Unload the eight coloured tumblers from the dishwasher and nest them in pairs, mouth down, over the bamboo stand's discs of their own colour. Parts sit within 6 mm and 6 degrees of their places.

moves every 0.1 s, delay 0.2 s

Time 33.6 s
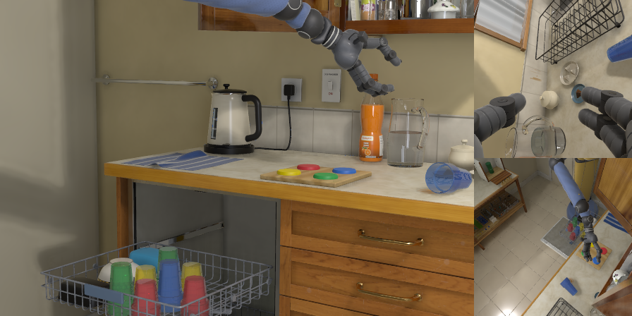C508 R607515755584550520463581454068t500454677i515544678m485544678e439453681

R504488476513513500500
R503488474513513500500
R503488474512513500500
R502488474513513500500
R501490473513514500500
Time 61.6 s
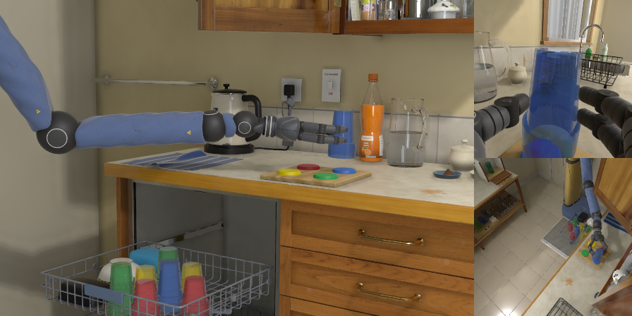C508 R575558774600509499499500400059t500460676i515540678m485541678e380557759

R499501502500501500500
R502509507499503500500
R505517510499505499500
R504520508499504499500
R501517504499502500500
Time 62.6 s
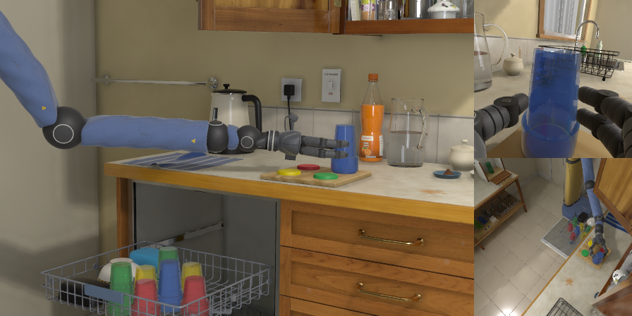C508 R578569777599508493493498400059t500459677i515539678m485541678e383554763

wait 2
R498500500t500507499i500495499m500495499
Rt500501500i500499500m500499500
R498499500t500499500i500501500m500501500
Rt500498500i500503500m500503500
R498498500t500497500i500504500m500504500
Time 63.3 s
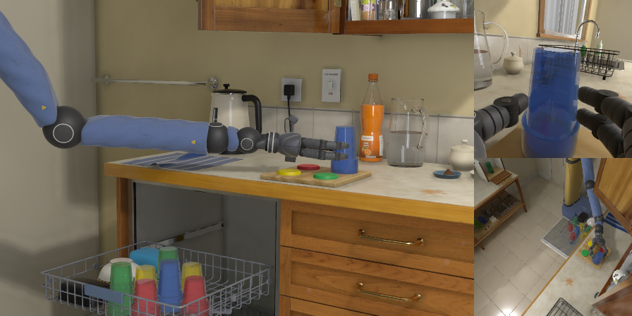C508 R578570777599508493494498400060t500458677i515540678m485541678e383554763

R498496500t500495500i500505500m500505500
R498493500m500505500
R495490500i500503500m500502500
R481491500
R465493500500499500500
R452497496500497501500
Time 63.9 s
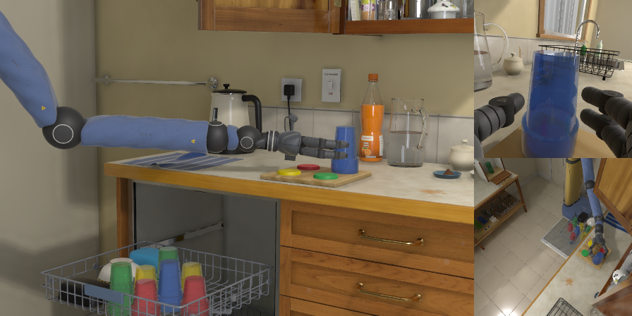C508 R577568777599508493494498400072t500452677i515545678m485547678e382554763

R446499492501495503500e453526482
R445502488501494504500
R446503486500493504500
R446504485500492504500
R446505484500492504500
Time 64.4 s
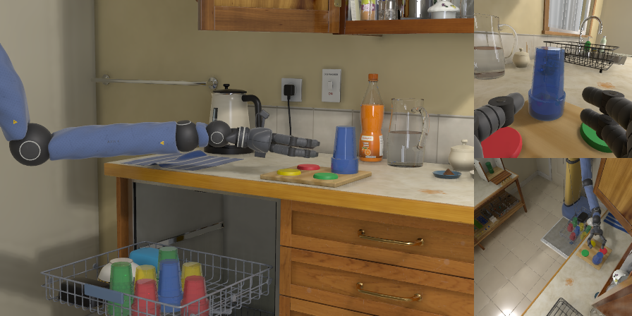C508 R553568774599513500500499400072t500452677i515546678m485547678e359567757

R446505484500491505500
R446506484499491506500
R447507483499491506500e460510463
R448509482499491506500e462508460
R449511482499491507500e463505460
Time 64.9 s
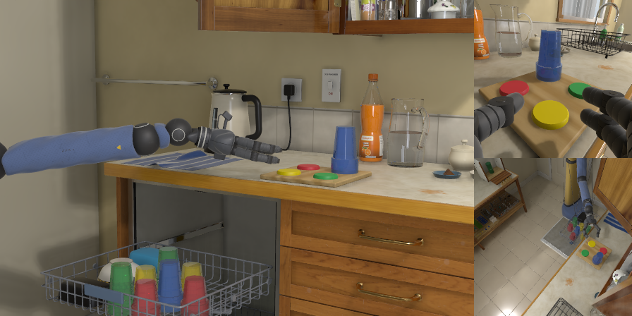C508 R525571766596523514515499401072t500452677i515546678m485547678e333576743

R449513482499491507500
R449515482498491508500
R450518482498490508500
R452521483497490509500
R454525483497491509500
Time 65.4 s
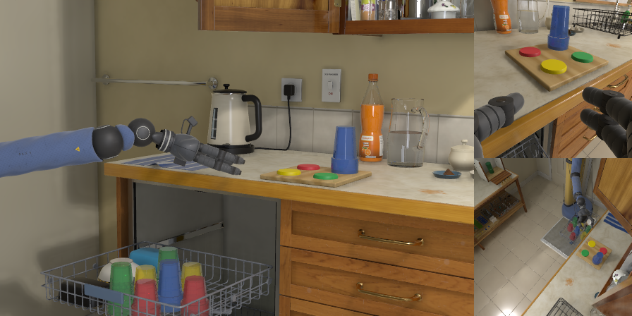C508 R498578756590535527529499404072t500452677i515546678m485547678e312578723

R457529484497492510500
R459533485496492510500
R463537486495493511500
R467541487495494511500
R472545489495495511500
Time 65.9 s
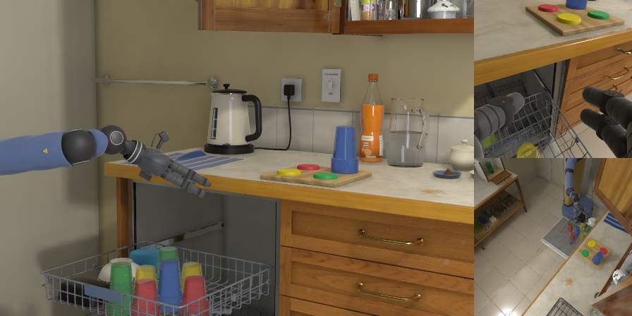C508 R474593748578551537543499410072t500452677i515546678m485547678e297576704

R476548492495496510500
R482550494495497510500
R487549496495498509500e506499492
R492541498496500507500e506500496
R495530499498501504500
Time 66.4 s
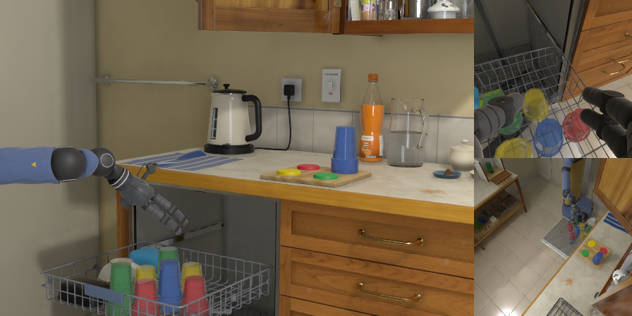C508 R460618742564567537550500414072t500452677i515546678m485547678e293574696

R498515499499501502500
hold
hold
R499498501
hold
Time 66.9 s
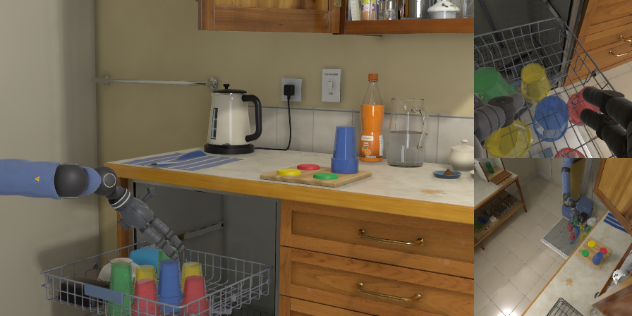C508 R458633742559573534550500413072t500452677i515546678m485547678e294574695

hold
hold
R499499500
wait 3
R498508500
R497519500
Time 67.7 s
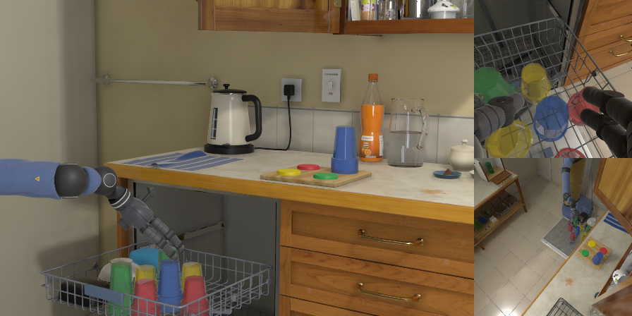C508 R458633742559573534550500413072t500452677i515546678m485547678e294574696

R497525501t500504499i500498500m500497500
R497526500i500497500
R498523500t500511499i500489500m500489500
R499518500t500512500i500488500m500488500
R499509500t500511500i500488500m500488500
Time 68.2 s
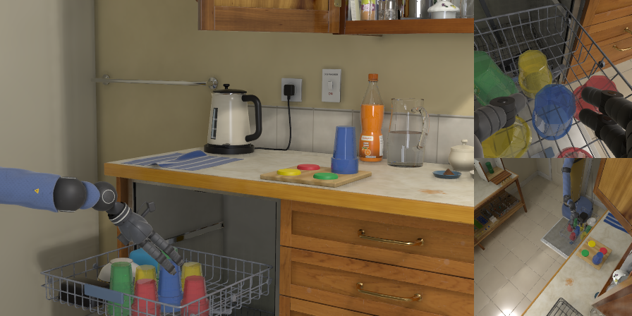C508 R457644742559573534550500413066t500455676i515544678m485544678e294574697

Rt500499500i500501500m500501500
Rt500503499i500500499m500499499
Rt500507498i500497499m500496499
hold
Rt500510498i500493499m500492499
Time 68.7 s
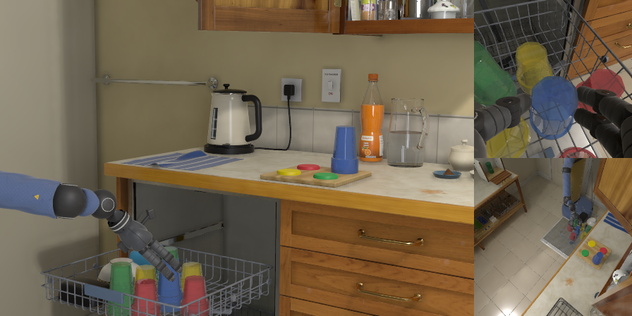C508 R457648742559573534550500413054t500462676i515537678m485538678e294574698

R499497500m500491499
R499486500i500493499
R500471500500498500500
R500456500500495500500
R501447499500493500500
R505444498500494500500
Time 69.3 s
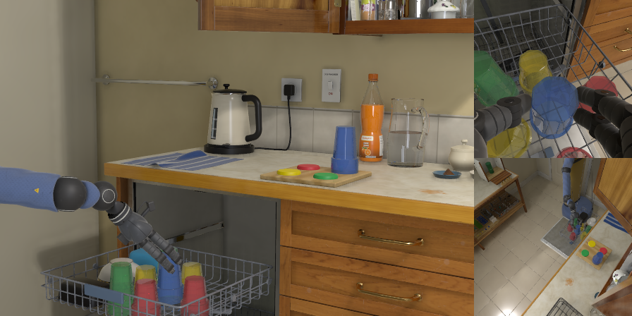C508 R457640742558573535552500414051t500463676i515536678m485537678e294574697

R510444497501496499500e524497479
R517445496e531497479
R522447495
R527450493501499499500
R531452493
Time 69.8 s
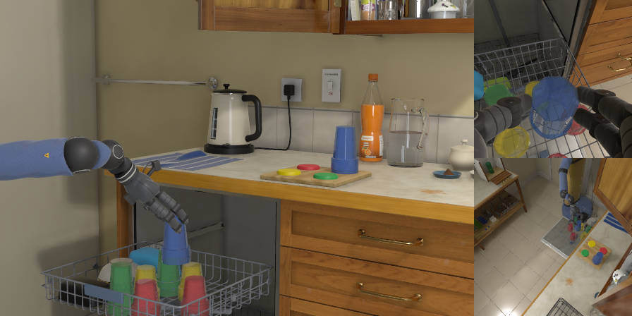C508 R461615741557572539557500418051t500463676i515536678m485537678e303573687

R534454494501500499500
R536455495
R537458495
R539458496
R539460497501500499500
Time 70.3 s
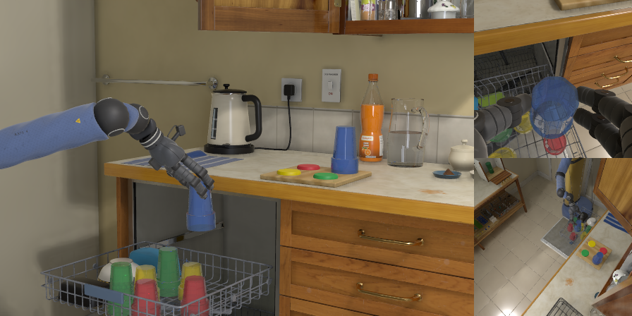C508 R478591737558571540557500418051t500463676i515536678m485537678e327570680

R540461498501501499500
R540461500
R541462501
R541462503
R541463504
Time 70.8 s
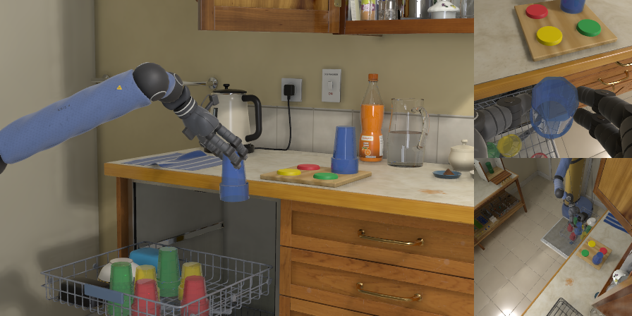C508 R502568736558570540557500418051t500463676i515536678m485537678e356562676

R541463506
R541463508
R540463510
R540464512499500500500
R540464514499499500500
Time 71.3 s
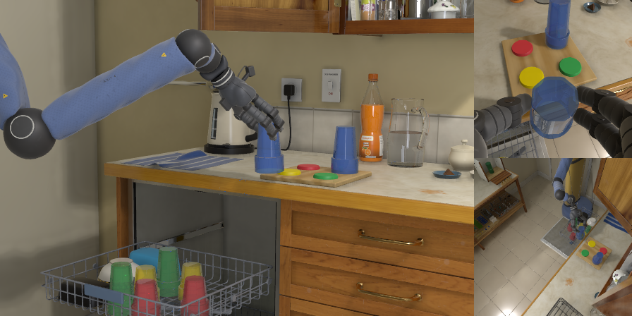C508 R525550740558571540557500418051t500463676i515536678m485537678e384549677

R540464516
R539465518500498500500
R538466521500498500500e543461512
R537468523500498500500
R535470525499498500500
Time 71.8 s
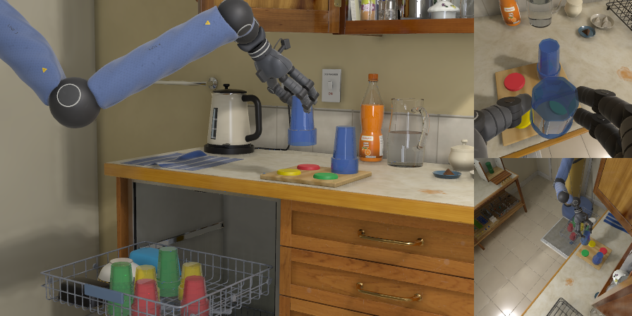C508 R548533748556572541559500419051t500463676i515536678m485537678e409531683

R533473528499497501500
R532476531500496500500e533463525
R533483534500496500500e529464525
R533490536500496500500
R528496533500497499500
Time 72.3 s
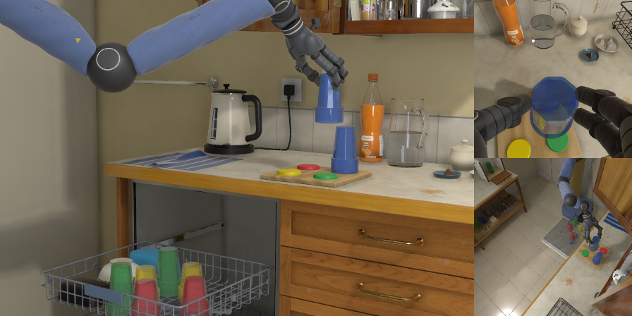C508 R566521762553573543563500422051t500463676i515536678m485537678e429510694

R521502527500498499500
R512503516
hold
hold
hold
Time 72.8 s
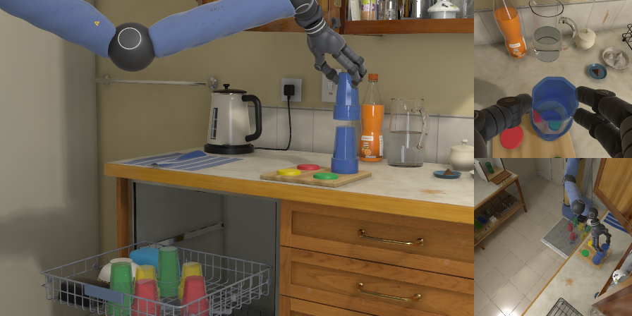C508 R580520776550574545567500425051t500463676i515536678m485537678e438498707

hold
hold
hold
R497498501
hold
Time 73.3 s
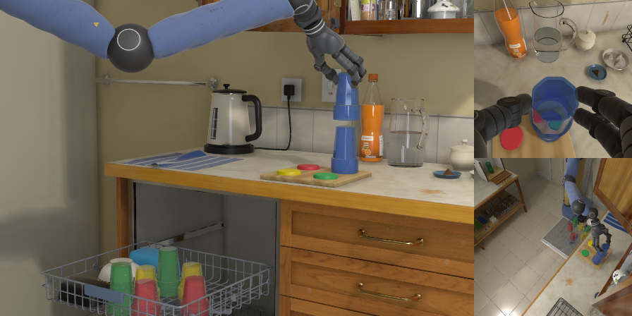C508 R580520777551573545567500425051t500463676i515536678m485537678e438499707

hold
R496508500
R495519500499500501500
R495528500
R496530500499500500500
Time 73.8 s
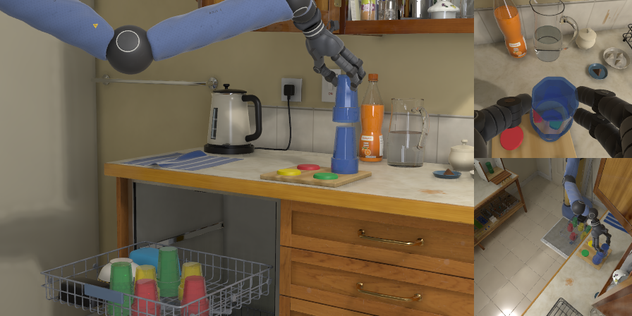C508 R579523777551574545567500425051t500463676i515536678m485537678e437500707

R496533500
R496532500
R497527500
R498520500
R498513499
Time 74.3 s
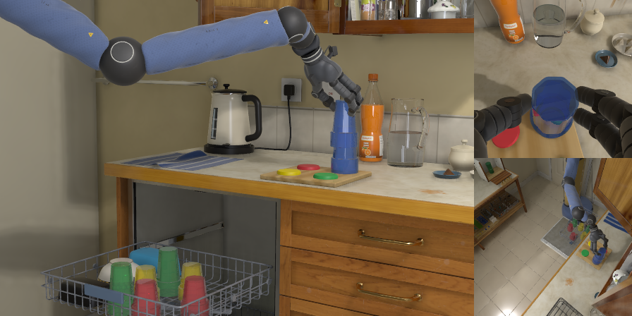C508 R578541777550575544567500425051t500463676i515536678m485537678e433507706

R497508499
R497504500
R498502500
R498501500
hold
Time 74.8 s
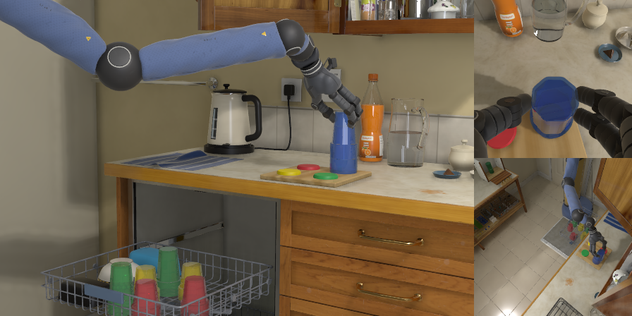C508 R578547777550574544567499425051t500463676i515536678m485537678e431510705

hold
Rt500507499i500495500m500493499
R498499501t500502500i500498500m500498500
Rt500499500i500501500m500501500
R498498500t500498500i500502500m500502500
Rt500497500i500503500m500503500
R498496500t500496500i500504500m500504500
R497492500t500492500i500508500m500507500
R496487499t500493500
R489478494i500505500
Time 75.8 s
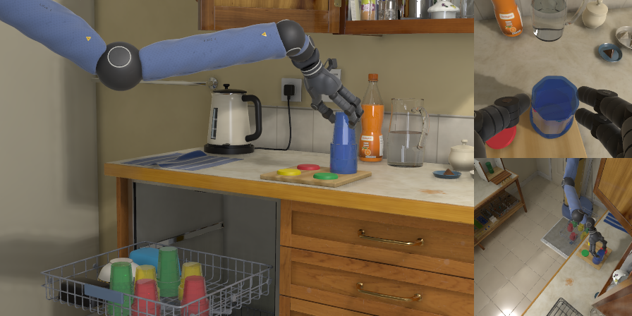C508 R579547777550574544567499425058t500459676i515539678m485541678e431510705

R479472488
R465477482500501501500
R453488479499502501500e480519471
R447501480499503501500
R447510482500503502500
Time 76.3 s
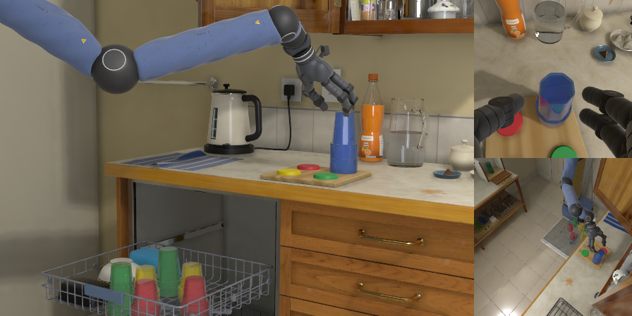C508 R570538772551574543566499425071t500453676i515546678m485546678e428513699

R448518484500503502500
R449521484500503502500
R449523485500504502500
R449524486499504501500
R449525487499503501500
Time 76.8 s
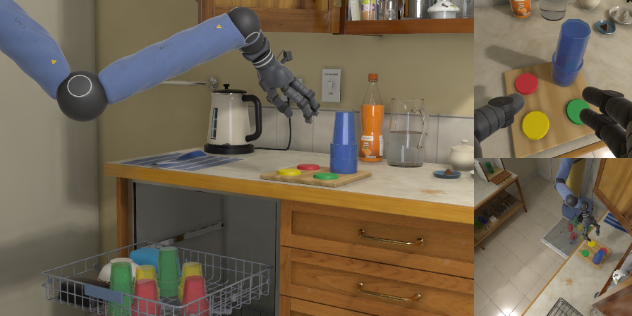C508 R546543762552575540561499421071t500453676i515546678m485546678e411529683

R449527487499503502500
R451527487500504502500
R451528488500504502500
R450529489499503501500
R451528489499504501500
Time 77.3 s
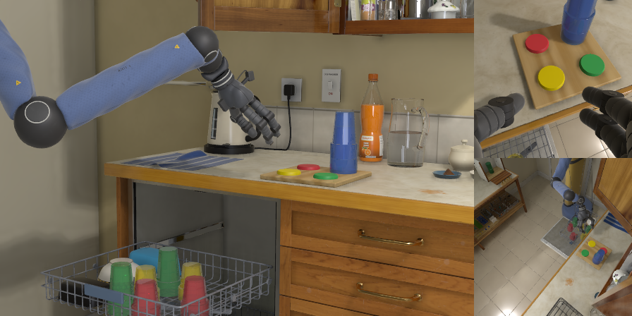C508 R518558754554577535555500416071t500453676i515546678m485546678e389543673

R451528489500504501500
R451528489500504501500
R451529490499503501500
R452528490499503501500
R452528490500504501500
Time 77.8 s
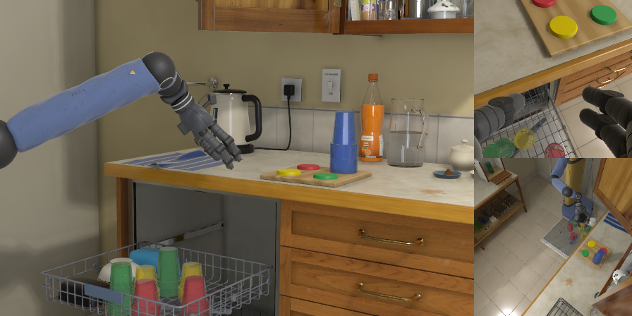C508 R492574747555578530549500413071t500453676i515546678m485546678e362555666

R452529490500504501500
R452529491499503501500
R452530492499503501500
R453531491500504501500
R453531491500504500500e434500496
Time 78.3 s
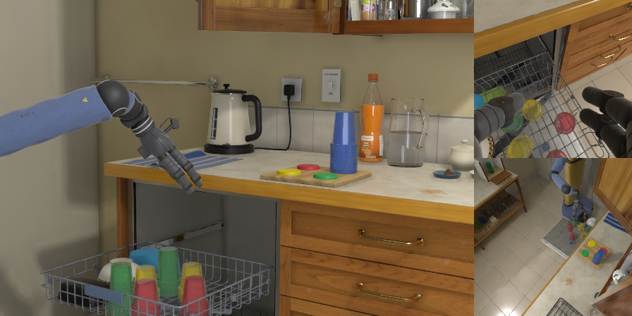C508 R470588742555579526543500410071t500453676i515546678m485546678e330562663

R454531491500503500500e436496496
R454533492500503500500e438493498
R456535492500503500500
R458537493499503500500
R463540494
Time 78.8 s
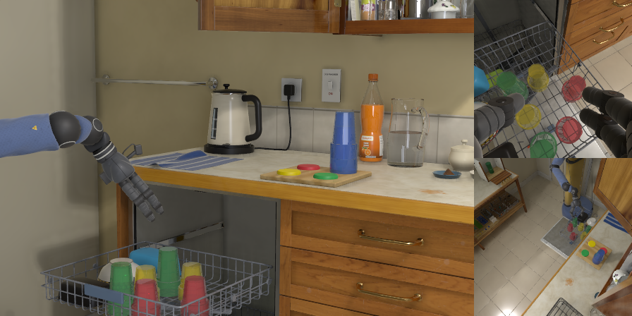C508 R443607737555580522537500407071t500453676i515546678m485546678e296562661

R469543496500502500500e464493506
R480539497
R490530499
R497516500
hold
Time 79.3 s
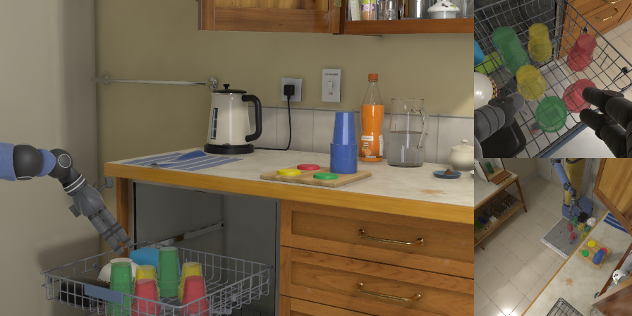C508 R426629734555581520534500406071t500453676i515546678m485546678e274558664

hold
R499499501
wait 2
R500499501
R501499501
hold
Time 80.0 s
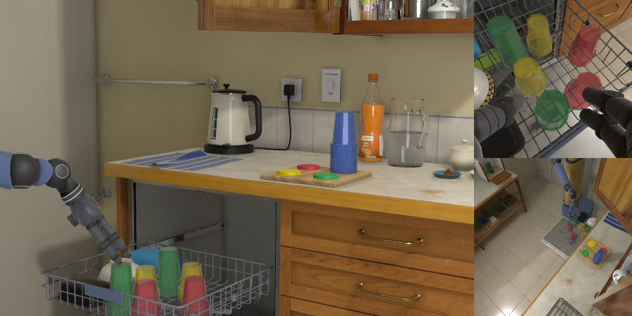C508 R425633733555581520534500406071t500453676i515546678m485546678e273558665

hold
hold
R499509501
R499519502t500501500i500499500m500499500
R499524502t500504500i500497500m500497500
R500524501t500503500e505503503
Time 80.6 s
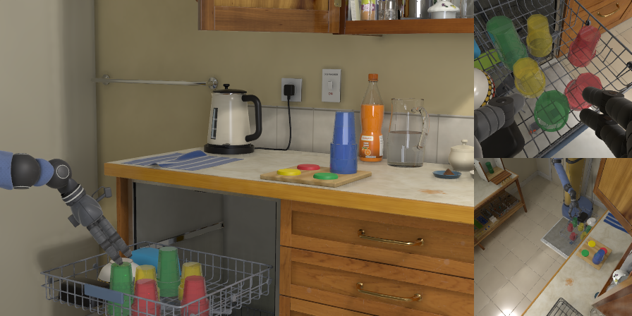C508 R425634734555581520534500406071t500453676i515546678m485546678e273559666

R500522501t500511500i500489500m500489500e506503501
R500517500t500512500i500488500m500488500
R499509501t500507500i500493500m500493500
Ri500499499m500498499
Rt500505499i500497499m500496499
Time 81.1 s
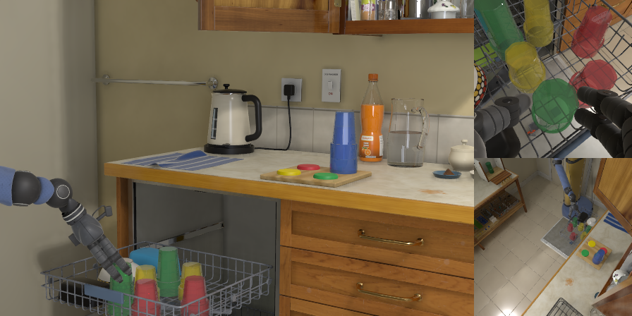C508 R426647734555581520534500406052t500462676i515537678m485537679e275560668

R499501500t500509497i500494498m500493498
Rt500508498i500494499
Rt500510498i500492499m500492499
R499497500
R499486500
R500472501500499500500
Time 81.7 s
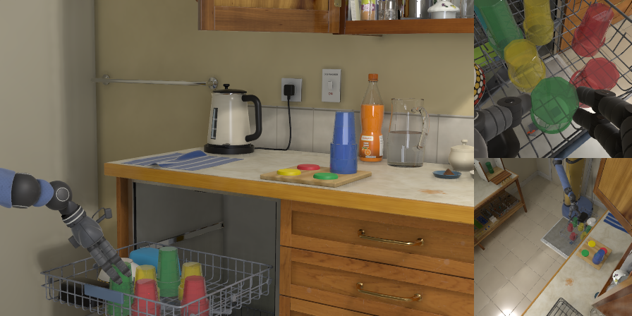C508 R425648734556581520534500406050t500464676i515536677m485536678e275560668

R500457501500498500500e502493487
R502448500500497500500e506492482
R506445500500496500500e513493480
R512446500500496499500e522496480
R521448500500496499500e534498478
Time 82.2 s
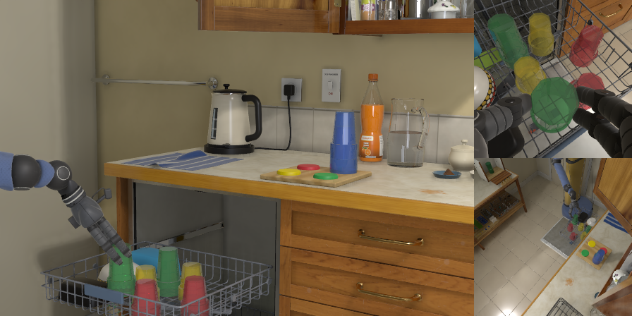C508 R426631734555581521536500407050t500464676i515536678m485536678e274558664

R528450499501496499500e547498477
R534454499501495500500
R538457499500494500500
R541459500500494500500
R542462499500495500500
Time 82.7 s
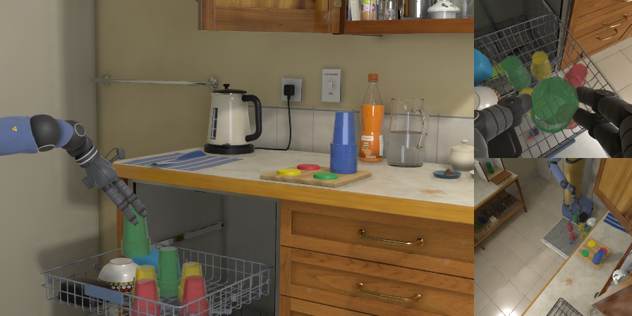C508 R435607733555580525542500409050t500464676i515536678m485536678e293556653

R544464499500495500500e571485481
R546465500500495500500e571482483
R546466500500496500500e568481488
R546468501500496500500
R546469501500496500500
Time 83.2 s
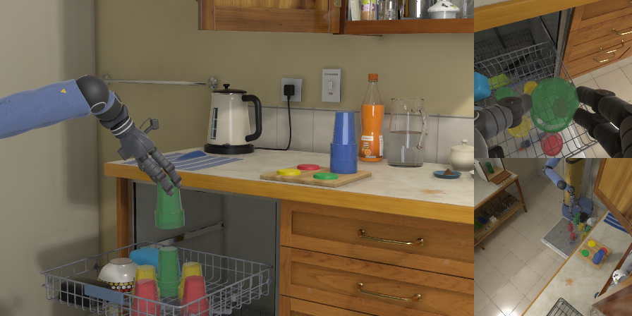C508 R460586733553579531551499414050t500464676i515536678m485536678e328550644

R547469500500496500500
R548470501500497500500
R548471502500498500500
R547472503500498500500
R547473504
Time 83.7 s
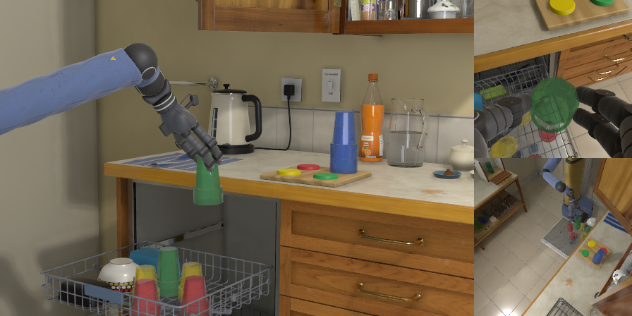C508 R486571733550579534557500418050t500464676i515536678m485536678e360540642

R548474505500499500500
R549474505
R549476507499500500500
R549478509499501500500
R549480511499502500500
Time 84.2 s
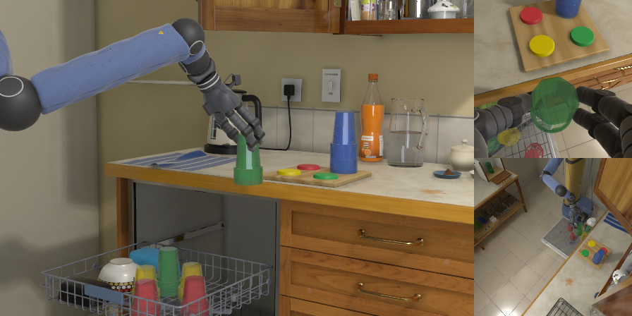C508 R513558736548580536559501419050t500464676i515536678m485536678e387528648

R548483513500502500500e540476522
R545487514500503500500e537474519
R542491515500504499500e533479523
R541495516500504499500
R539500519500503499500
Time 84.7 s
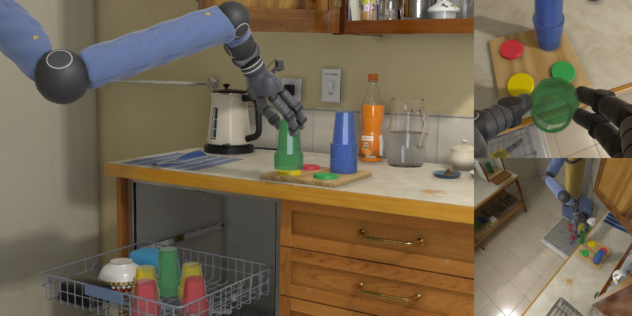C508 R537550741548581534557501418050t500464676i515536678m485536678e410513658

R536503519500503499500
R530504517
R521503513499502499500
R509501507
hold
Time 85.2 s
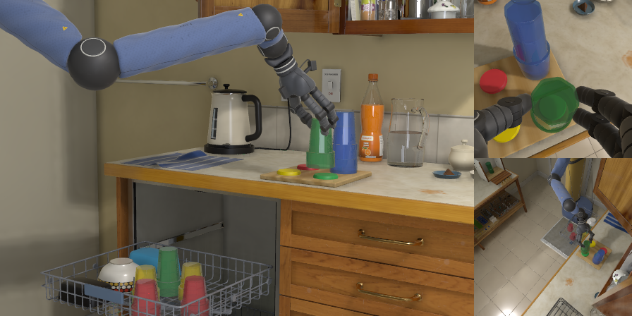C508 R559550750549581531553501415050t500464676i515536678m485536678e423508675

hold
hold
hold
hold
hold
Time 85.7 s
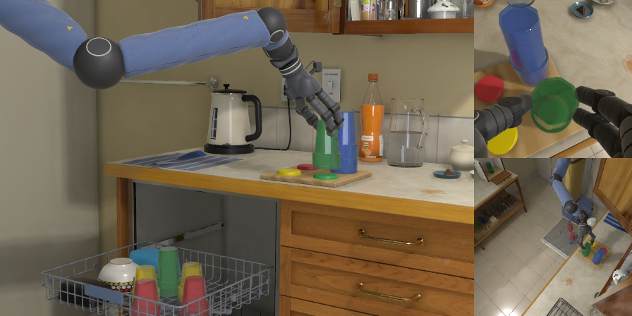C508 R563551753550581530551500414050t500464676i515536678m485536678e424508677

R497497500
hold
hold
hold
R498505499
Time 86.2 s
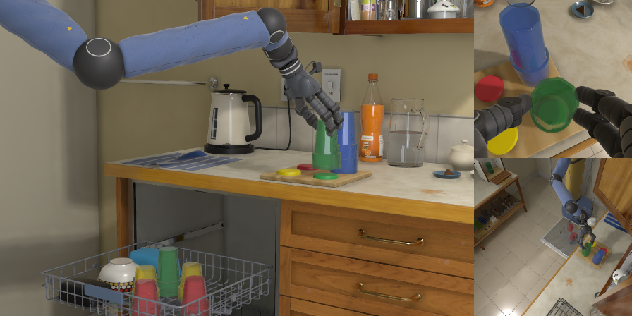C508 R563551753550581530551500414050t500464676i515536678m485536678e424508677

R497512499499500501500
R497513499
R498509500
R498507500
R498505500
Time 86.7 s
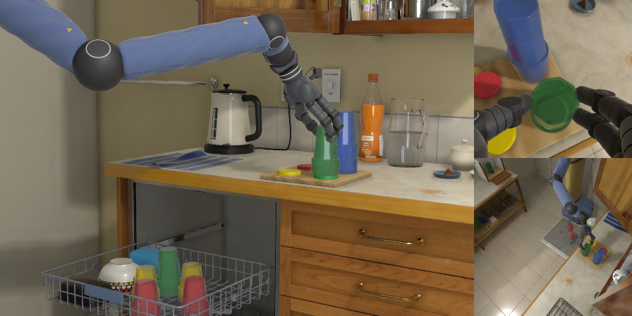C508 R563555753550582529551499414050t500464676i515536678m485536678e424509678

hold
hold
hold
Rt500507499i500494499m500494499
R498500501t500502500i500498500m500498500
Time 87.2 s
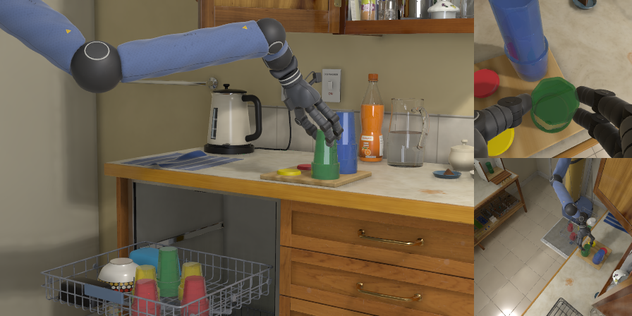C508 R563558752550582529551499414050t500464676i515536678m485536678e423510678

R498499501t500499500i500501500m500501500
Rt500498500i500502500m500502500
R498498500t500497500i500503500m500503500
R498496500t500496500i500504500m500504500
R498493500t500491500i500509500m500509500
R496488499i500507500m500507500
R489477497500499500500
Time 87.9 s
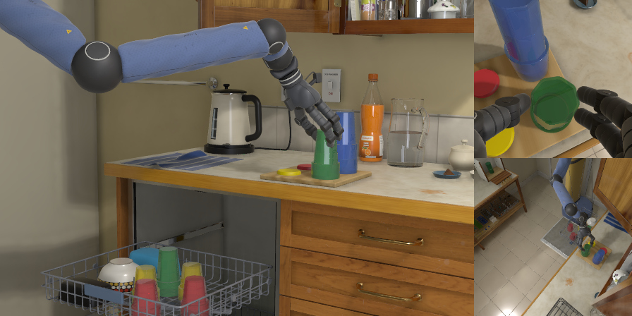C508 R563558753550582529551499414057t500460676i515539678m485539678e423510678

R480469495500498500500
R465473495500496499500e489505483
R452482496501494499500e479515479
R445496499502493499500e471526481
R445508501502493499500e467528483
